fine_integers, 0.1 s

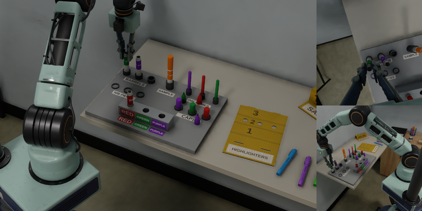R 559 300 109, 1 0 -100, 32 -95 0, 18. Base. Camera -453 -878 1270, 52 52 -67, 71 -70 0
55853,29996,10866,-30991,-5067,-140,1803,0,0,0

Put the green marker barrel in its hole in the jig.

55769,29942,12365,-30979,-5073,-139,824,-3,10,0
